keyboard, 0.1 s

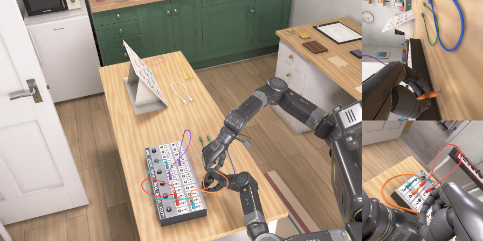R 66 1045 960, 0 100 0, -88 0 -48, 0, tips 18 40 107, 19 52 109, 6 45 63, -10 43 56, -22 42 51. L 31 1175 980, -70 71 -5, 23 16 -96, 5, tips 15 -35 124, 24 -56 125, 6 -54 125, -10 -40 60, -21 -40 54. Base. Camera 1213, -4 63 78, 100 6 0

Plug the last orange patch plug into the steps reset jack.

R> a7 r7 e2 j2 L> r10 w1 j1 x5 thumb 0 -1 -1 middle 0 1 -1 ring 0 -1 -2 little 0 -1 -1
